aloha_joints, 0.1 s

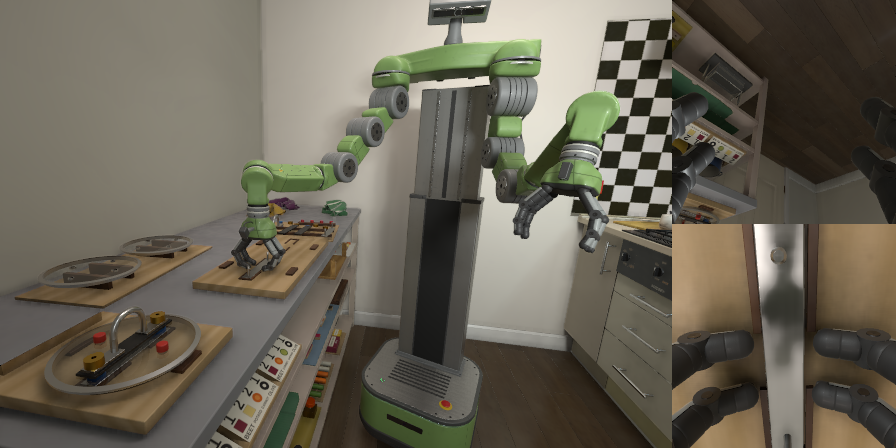R joints 14 50 -15 58 144 111 -159, 627 -336 23, 1 0 -100, 32 -95 0, 32, tips 18 -24 130, 18 24 130, -18 24 131, -18 -24 131. L joints 25 -3 48 85 130 155 -15, 519 331 198, 31 -14 -94, 39 92 0, 96, tips 18 56 147, 18 -56 147, -18 -56 147, -18 56 147. Torso joints 761. Base. Camera 1255 269 344, -85 -49 -22, -50 86 3
[0.439, -0.044, 0.837, 1.476, 2.276, 2.705, -0.266, 0.76, 0.018, 0.056, 0.147, 0.018, -0.056, 0.147, -0.018, -0.056, 0.147, -0.018, 0.056, 0.147, 0.251, 0.864, -0.260, 1.004, 2.514, 1.946, -2.783, 0.25, 0.018, -0.024, 0.130, 0.018, 0.024, 0.130, -0.018, 0.024, 0.131, -0.018, -0.024, 0.131, 0.761, 0.000, 0.000, 0.000]

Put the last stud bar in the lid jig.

[0.440, -0.045, 0.837, 1.476, 2.276, 2.705, -0.267, 0.77, 0.018, 0.056, 0.147, 0.018, -0.057, 0.147, -0.018, -0.057, 0.147, -0.018, 0.057, 0.147, 0.253, 0.853, -0.250, 1.040, 2.489, 1.995, -2.809, 0.25, 0.018, -0.024, 0.131, 0.018, 0.024, 0.130, -0.018, 0.025, 0.131, -0.018, -0.024, 0.131, 0.761, 0.000, 0.000, 0.000]
